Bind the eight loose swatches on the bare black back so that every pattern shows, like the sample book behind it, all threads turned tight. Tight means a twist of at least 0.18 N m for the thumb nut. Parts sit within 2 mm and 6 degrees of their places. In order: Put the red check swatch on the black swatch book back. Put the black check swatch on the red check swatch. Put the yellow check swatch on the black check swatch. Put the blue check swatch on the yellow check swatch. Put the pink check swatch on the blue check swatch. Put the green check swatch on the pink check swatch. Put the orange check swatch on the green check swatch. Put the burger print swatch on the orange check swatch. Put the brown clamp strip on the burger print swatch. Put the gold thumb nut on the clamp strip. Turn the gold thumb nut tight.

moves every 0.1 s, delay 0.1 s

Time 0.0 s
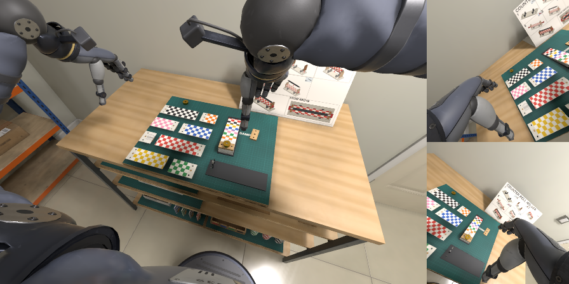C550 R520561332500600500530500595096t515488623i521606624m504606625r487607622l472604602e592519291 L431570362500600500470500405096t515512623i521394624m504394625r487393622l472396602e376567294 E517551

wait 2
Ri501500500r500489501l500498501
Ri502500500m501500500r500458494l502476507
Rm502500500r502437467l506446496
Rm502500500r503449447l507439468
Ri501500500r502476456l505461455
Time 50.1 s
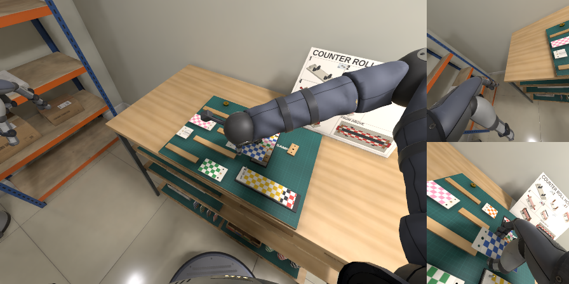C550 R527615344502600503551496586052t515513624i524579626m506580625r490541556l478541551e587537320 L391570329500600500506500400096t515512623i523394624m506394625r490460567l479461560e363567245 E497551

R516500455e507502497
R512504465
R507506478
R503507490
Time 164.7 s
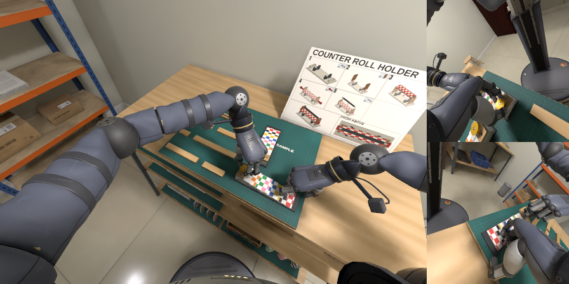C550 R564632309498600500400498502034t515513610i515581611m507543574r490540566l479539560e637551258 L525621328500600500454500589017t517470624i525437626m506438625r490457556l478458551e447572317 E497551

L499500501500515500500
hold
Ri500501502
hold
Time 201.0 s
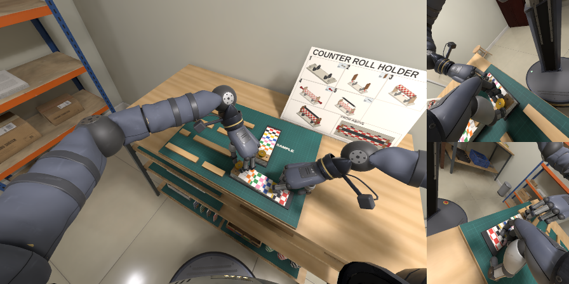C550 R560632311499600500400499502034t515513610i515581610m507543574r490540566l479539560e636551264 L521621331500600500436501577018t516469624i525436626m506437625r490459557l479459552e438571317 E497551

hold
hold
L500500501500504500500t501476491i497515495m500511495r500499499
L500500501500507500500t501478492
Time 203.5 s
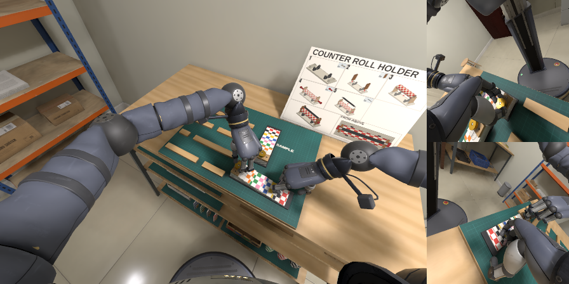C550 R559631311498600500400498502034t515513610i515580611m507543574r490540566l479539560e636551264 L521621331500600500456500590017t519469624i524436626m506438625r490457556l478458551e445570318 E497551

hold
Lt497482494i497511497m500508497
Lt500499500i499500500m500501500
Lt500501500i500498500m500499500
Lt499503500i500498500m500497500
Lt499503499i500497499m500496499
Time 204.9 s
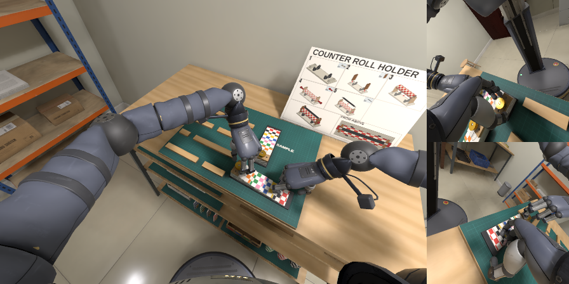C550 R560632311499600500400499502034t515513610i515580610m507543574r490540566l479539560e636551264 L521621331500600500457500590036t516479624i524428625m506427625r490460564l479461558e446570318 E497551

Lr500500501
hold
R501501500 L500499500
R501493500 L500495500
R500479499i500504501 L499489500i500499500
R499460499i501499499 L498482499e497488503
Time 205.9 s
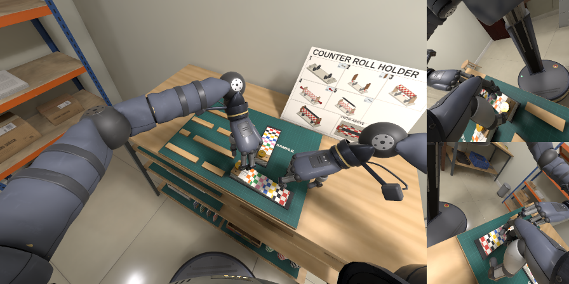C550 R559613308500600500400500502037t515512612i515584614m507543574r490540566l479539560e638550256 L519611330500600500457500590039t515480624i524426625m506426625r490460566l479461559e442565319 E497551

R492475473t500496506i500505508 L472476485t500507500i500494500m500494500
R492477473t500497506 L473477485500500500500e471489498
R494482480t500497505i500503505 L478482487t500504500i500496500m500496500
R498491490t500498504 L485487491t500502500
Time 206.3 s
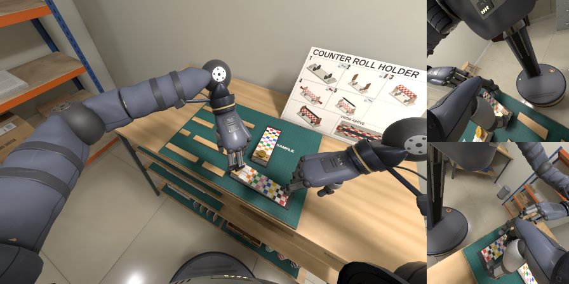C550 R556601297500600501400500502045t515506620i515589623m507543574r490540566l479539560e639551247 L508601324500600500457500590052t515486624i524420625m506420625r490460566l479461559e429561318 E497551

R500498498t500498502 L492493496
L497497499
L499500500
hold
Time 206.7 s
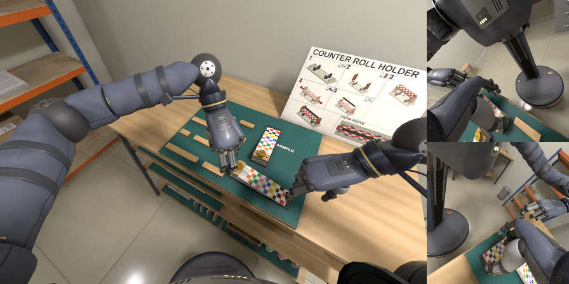C550 R555598295500600500400500502048t515504624i515590625m507543574r490540566l479539560e638552245 L504597321500600500457500590055t515488624i524418625m506418625r490460566l479461559e424559317 E497551

hold
hold
hold
hold
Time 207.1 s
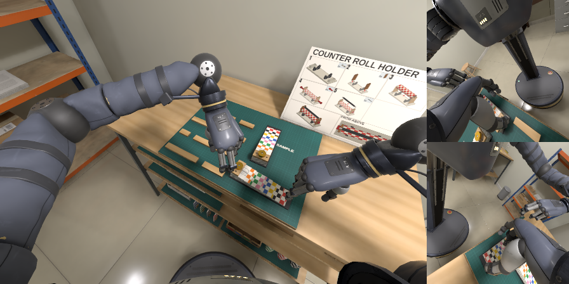C550 R555598295500600500400500502048t515503624i515590625m507543574r490540566l479539560e638552245 L503597321500600500457500590055t515488624i524418625m506418625r490460566l479461559e424559317 E497551

hold
hold
hold
hold
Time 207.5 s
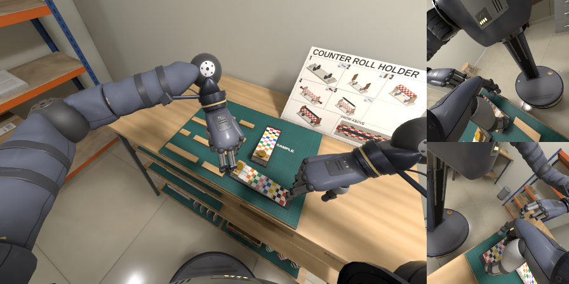C550 R555598295500600500400500502048t515503624i515590625m507543574r490540566l479539560e638552245 L503597321500600500457500590055t515488624i524418625m506418625r490460566l479461559e424559317 E497551

hold
hold
hold
hold
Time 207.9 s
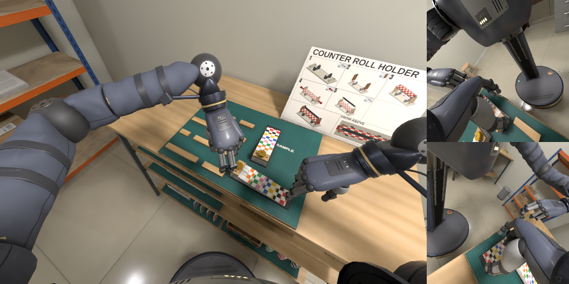C550 R555598295500600500400500502048t515503624i515590625m507543574r490540566l479539560e638552245 L503597321500600500457500590055t515488624i524418625m506418625r490460566l479461559e424559317 E497551

done
